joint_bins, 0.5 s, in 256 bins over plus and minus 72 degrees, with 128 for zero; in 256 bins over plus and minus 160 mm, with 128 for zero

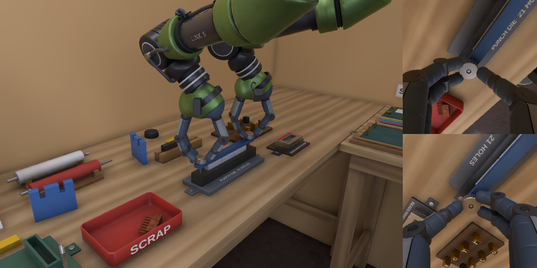R joints -20 25 49 -17 -109 -26, 521 -97 80, 1 0 -100, 70 71 1, 17, tips 0 -18 145, 12 16 146, -12 17 146. L joints -11 24 52 26 -106 40, 521 88 81, 1 -1 -100, -88 -48 -1, 17, tips 0 18 144, 12 -17 146, -12 -15 146. Torso joints 815. Base. Camera 121 535 368, 62 -69 -37, -75 -67 0

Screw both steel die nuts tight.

141 122 137 189 136 224 4 128 128 128 128 128 128 128 128 128 114 130 125 64 125 31 4 128 128 128 128 128 128 128 128 128 128 128 128 128
